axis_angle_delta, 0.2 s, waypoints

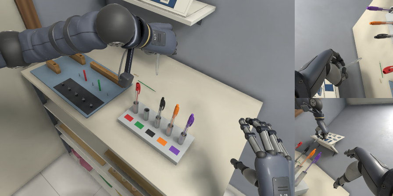R 542 -254 180, 67 60 -43, 32 29 90, 96, tips 15 -12 123, 21 106 124, 4 106 125, -13 107 122, -28 104 102. L 616 60 266, 60 47 -65, -64 77 -2, 0, tips 18 -36 106, 19 -55 108, 6 -44 65, -10 -43 58, -22 -41 53. Base. Camera 214 -182 553, 58 38 -72, 61 -79 8

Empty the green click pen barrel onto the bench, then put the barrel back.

right position: 0.0 0.1 0.1; rotation: -0.47 0.88 -0.07 0.5; thumb: 0.0 0.0 0.0; index: 0.0 0.0 0.0; middle: 0.0 0.0 0.0; ring: 0.0 0.0 0.0; little: 0.0 0.0 0.0
left position: -1.2 -0.4 0.1; rotation: 0.28 -0.61 -0.74 9.4; gripper: 0.1; thumb: 0.1 -0.5 -0.2; index: 0.1 0.3 -0.2; middle: 0.0 0.0 0.0; ring: 0.0 0.1 0.1; little: 0.0 0.0 0.0
base: 0.0 0.0 0.0
